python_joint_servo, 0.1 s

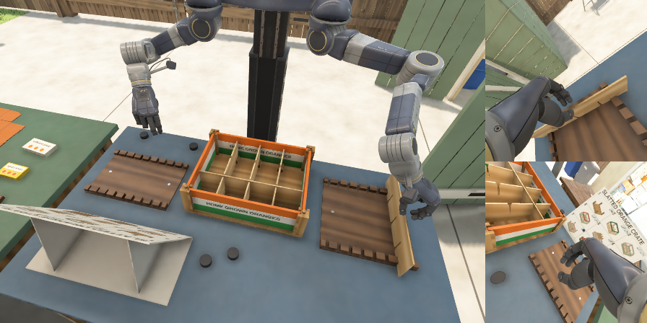R joints 86 63 -77 116 74 -75 -7, 420 -282 173, 0 0 -100, 87 50 0, 17, tips 15 31 124, 23 63 125, 7 63 125, -10 40 66, -21 39 59. L joints 60 85 -99 70 52 -88 104, 518 517 118, 0 0 -100, 0 -100 0, 13, tips 15 -33 124, 23 -61 125, 6 -61 125, -9 -40 66, -21 -39 59. Torso joints 578. Base. Camera 1024 159 749, -67 -16 -73, -24 97 1
right.servo_j([1.494, 1.106, -1.337, 2.024, 1.297, -1.318, -0.114])
right.gripper.move(0.017)
right.move_thumb(0.015, 0.031, 0.124)
right.move_index(0.023, 0.063, 0.125)
right.move_middle(0.007, 0.063, 0.125)
right.move_ring(-0.010, 0.040, 0.066)
right.move_little(-0.021, 0.039, 0.059)
left.servo_j([1.041, 1.491, -1.725, 1.219, 0.916, -1.542, 1.819])
left.gripper.move(0.013)
left.move_thumb(0.015, -0.033, 0.124)
left.move_index(0.023, -0.061, 0.125)
left.move_middle(0.006, -0.061, 0.125)
left.move_ring(-0.009, -0.040, 0.066)
left.move_little(-0.021, -0.039, 0.059)
torso.move(0.578)
base.move(0.000, 0.000, 0.000)

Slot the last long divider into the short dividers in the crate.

right.move_thumb(0.015, 0.030, 0.124)
right.move_middle(0.007, 0.063, 0.126)
right.move_ring(-0.010, 0.041, 0.065)
left.servo_j([1.042, 1.485, -1.727, 1.217, 0.912, -1.537, 1.820])
left.move_index(0.024, -0.060, 0.125)
left.move_little(-0.021, -0.039, 0.060)
